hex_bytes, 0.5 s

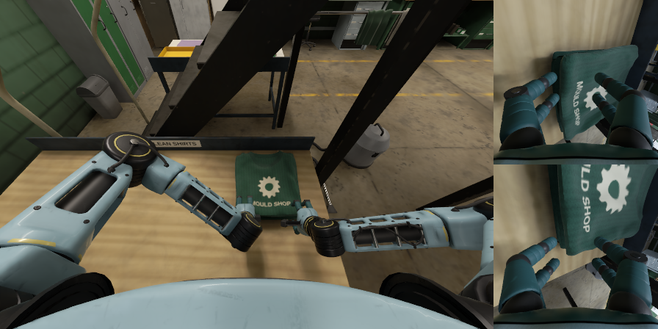R 194 614 209, -1 84 54, -1 -54 84, 52, tips 19 -34 131, 19 34 131, -19 34 131, -19 -34 131. L -8 606 221, -1 84 55, -1 -55 84, 53, tips 18 34 131, 19 -35 131, -19 -35 131, -19 35 131. Base. Head 0 54. Camera 749, 0 81 58, 100 0 0

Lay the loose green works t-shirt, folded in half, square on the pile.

75A870657AB280280788C80080080080080080080080080080080080089D87A678AD07F47FE883800800800800800800800800800800800800800800800800800
